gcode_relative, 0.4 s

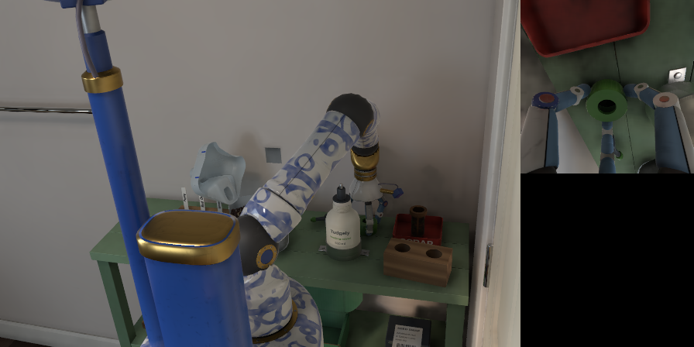R 590 -145 23, 0 -1 -100, -72 69 0, 55, tips 0 -36 146, 30 18 146, -31 18 146. Base. Camera -772 -336 900, 84 30 -45, 29 -95 -10

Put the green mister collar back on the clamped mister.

G91 G1 X0.2 Y0.1 Z5.7 A0.4 B-0.2 C0.5 S36.8
M100 (thumb) 0.0 10.4 -4.0
M100 (index) -12.4 -7.3 -5.9
M100 (middle) 11.3 -6.3 -5.1
